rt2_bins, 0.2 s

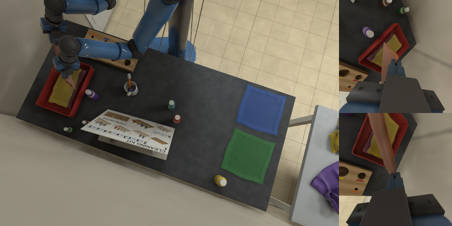R 599 -63 283, 53 -9 -84, 83 -15 54, 5. L 633 134 286, 53 -9 -84, 83 -15 54, 5. Base. Camera 397 694 1188, -9 -15 -98, -84 54 0

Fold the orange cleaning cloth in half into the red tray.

0 128 128 128 128 128 128 255 128 128 128 128 128 128 255 146 101 110
